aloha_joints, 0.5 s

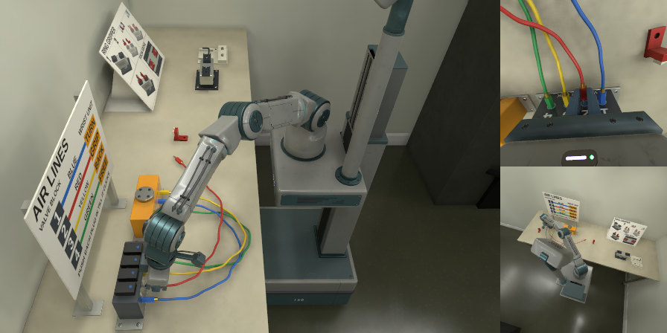R joints -45 60 25 49 -33 69 67, 502 566 60, 20 1 -98, -2 100 1, 12. Torso joints 480. Base. Camera 309 1049 976, -4 -70 -71, -100 2 4
[-0.786, 1.052, 0.437, 0.855, -0.583, 1.203, 1.165, 0.11, 0.480, 0.000, 0.000, 0.000]

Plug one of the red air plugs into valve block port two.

[-0.785, 1.115, 0.434, 0.727, -0.579, 1.252, 1.103, 0.00, 0.480, 0.000, 0.000, 0.001]
